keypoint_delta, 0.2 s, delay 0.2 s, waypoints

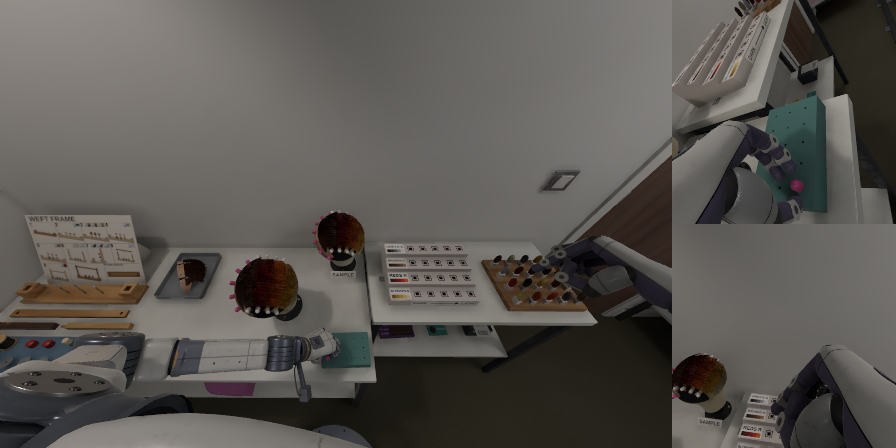R 367 335 231, -57 76 32, 18 -27 95, 0, tips 21 44 81, 18 48 125, 6 44 75, -10 40 66, -22 39 59. L -31 795 219, 4 100 3, -87 5 -49, 23, tips 15 -28 124, 24 -66 125, 6 -66 125, -10 -40 66, -21 -39 59. Base. Head 13 44. Camera 857, 0 70 72, 100 0 0

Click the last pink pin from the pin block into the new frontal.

R500500502500500496500501496t500500500i500500500m500500500r500500501l500500500 L499513500497499498505499503t500500500i501501501m500501500r500500500l500500500 B500500500 E498500
